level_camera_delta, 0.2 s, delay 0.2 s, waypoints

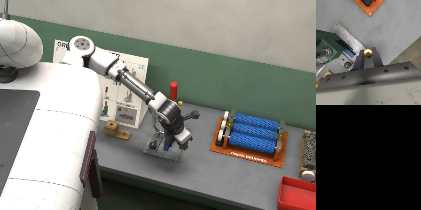R 99 1188 1047, 25 95 20, 61 0 -79, 23. Base. Camera 1291, 0 69 73, 100 -1 0

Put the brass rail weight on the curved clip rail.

R435414530500491501477 B500500500
